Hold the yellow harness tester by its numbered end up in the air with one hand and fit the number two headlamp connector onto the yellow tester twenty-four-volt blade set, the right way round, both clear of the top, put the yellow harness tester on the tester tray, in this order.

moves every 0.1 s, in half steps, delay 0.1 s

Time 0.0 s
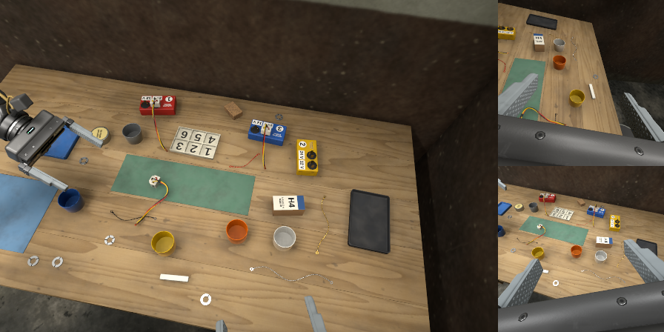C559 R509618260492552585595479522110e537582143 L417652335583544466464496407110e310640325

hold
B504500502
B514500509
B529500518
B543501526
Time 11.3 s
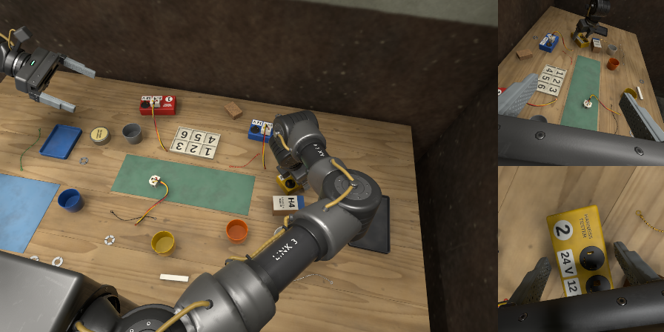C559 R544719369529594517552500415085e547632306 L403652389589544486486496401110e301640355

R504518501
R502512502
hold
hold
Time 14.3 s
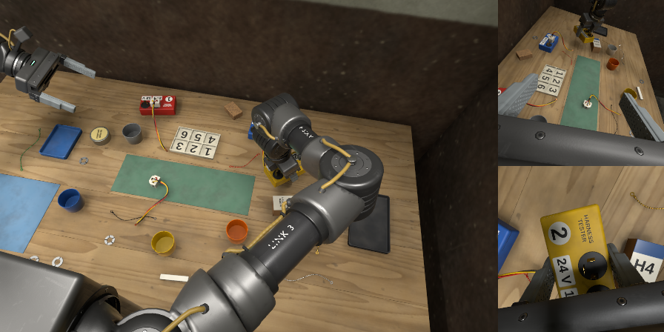C559 R532706368530594517548500412065e545619310 L404652389589544486486496401110e301640355

R381508483498514500500e418458574 Le500502500
R381508483500514500500e406456571 Le500498500
R387508482500512500500e408468563
R395506483500512500500e412484554
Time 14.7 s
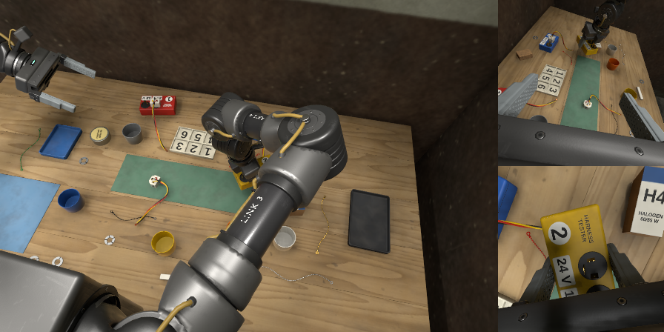C559 R510708365532594514540500408065e530611324 L404652389589544486486496401110e301640355

R405508485500510500500e418488545
R415512487500510500500e423494538
R425518489500508500500e431504531
R435526489498506502500
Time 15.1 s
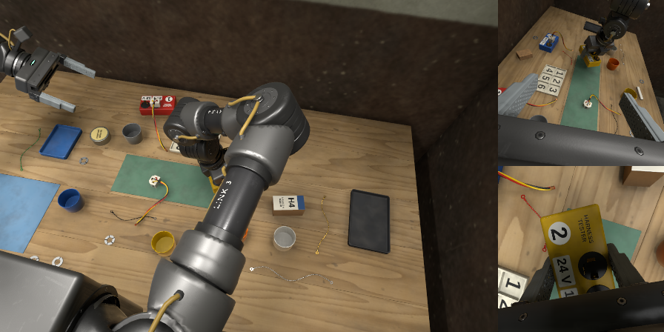C559 R492710362533594512533500406065e514608333 L403652389589544486486496401110e301640355

R456534493500504500500
R476540495500502500500
R490540498
R498534500
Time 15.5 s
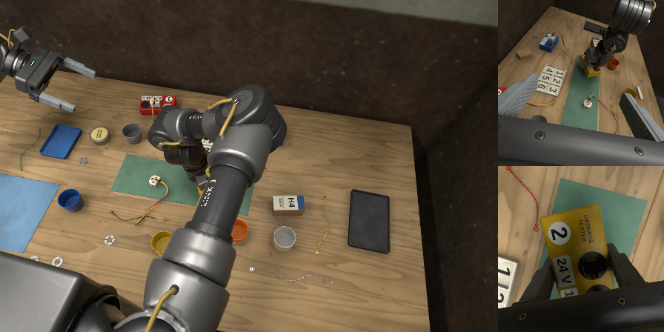C559 R484717360533594510531500405065e505613336 L403652389589544486486496401110e301640355

R500526500
R500518498
R498510500
hold
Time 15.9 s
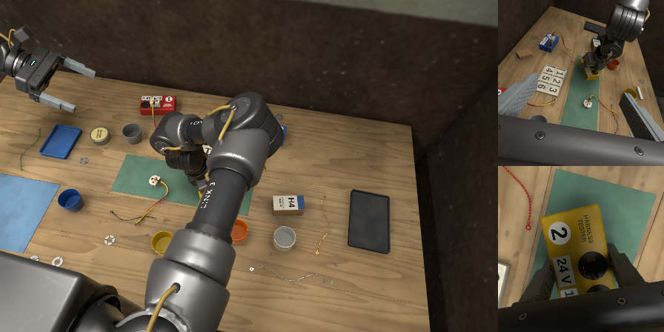C559 R484722360533594510531500405065e504618337 L403652389589544486486496401110e301640355

hold
R500498498
hold
R500498500500500500519
R500500500
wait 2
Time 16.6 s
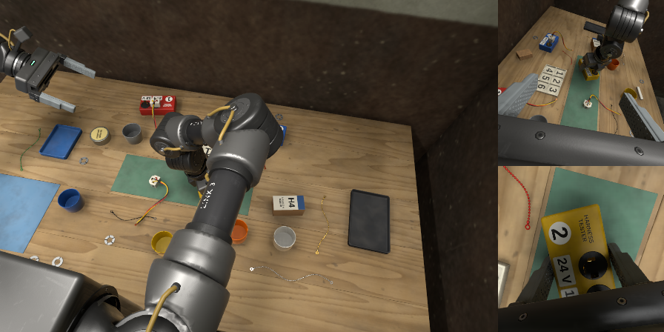C559 R484722361533594510531500405077e504618337 L403652389589544486486496401110e301640355

hold
hold
R500498500499500504500 L505506495501500504494
R500496500496500511500 L512514490502502509500
R502494500494500521500 L524528480503504517488
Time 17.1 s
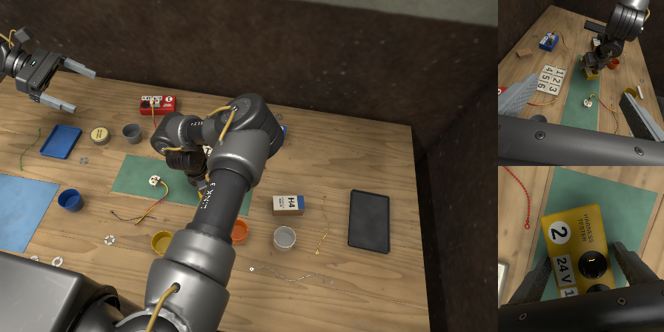C559 R484722360532594510531500405084e504618337 L404653388588545486486496401109e302640355

R504494499490500531500 L536542472505508525500
R502494498489500537500 L546554464506508534493e551478532
R502494500488500538500 L550556461507508536500e552464535
R500494500488500540500 L551560459509508538494e558450538
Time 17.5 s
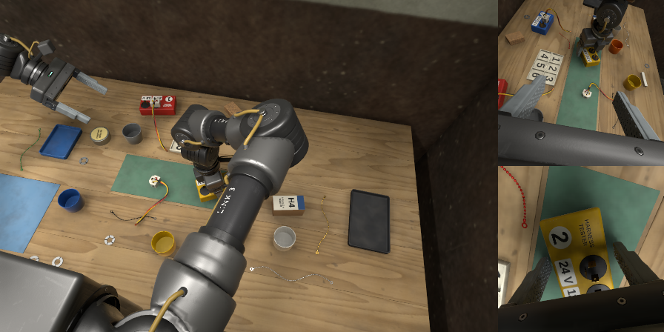C559 R484721360513599504531499405084e515617332 L411661383578560484482496402091e308638359

R500496500488500540500 L549560461509510538500e568444540
R500496500488500540500 L546558462511510539494e578448538
R500496500488500540500 L546558462511510537500e589450536
R500498500488500540500 L549560461511510537494e598448531
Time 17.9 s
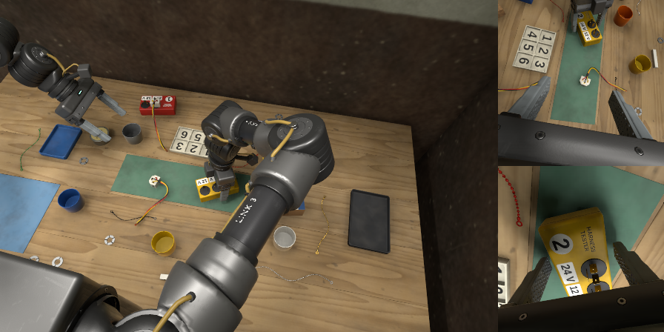C559 R484720360487599495531500405084e527618326 L420672376560578484477497403079e320629366

R500498500488500540500 L548558463511508537500e607438527
R500500498488500538500 L546556464511508537493e615450518
R500500500488500540500 L544556464513508537500e624452510
R500504498486502538500 L539562465513510537494e632464503
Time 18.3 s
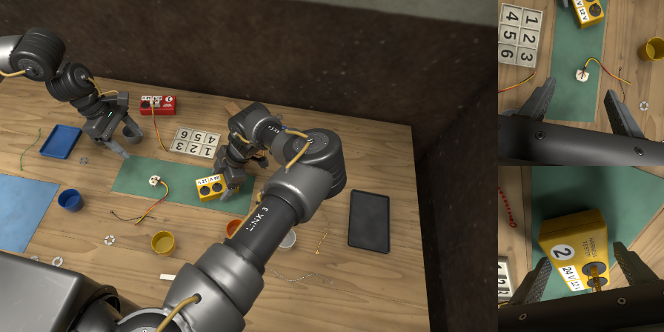C559 R484720360461591487532500405084e533622321 L429684369538592486472497404066e340619372

R500504500486502540500 L536566470515510536500e632464493
R500504500489500537500 L527572477513510535494e627478484
R500502500491500535500 L517576485515508536500e625484478
R498502500492500529500 L505576493516508534500e613494473
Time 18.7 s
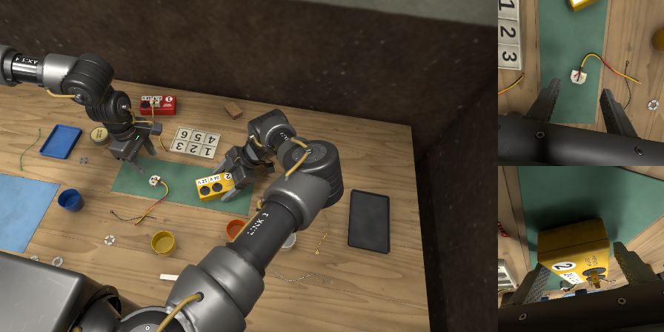C559 R484721361440577480531500405084e533629320 L436697364514599493466498406054e365612371

R498504498491500523500 L496570499515508529500e593506471
R498502500495500515500 L493556503512506523500
R498502500 L491544502509504518500
L496526501506504511500
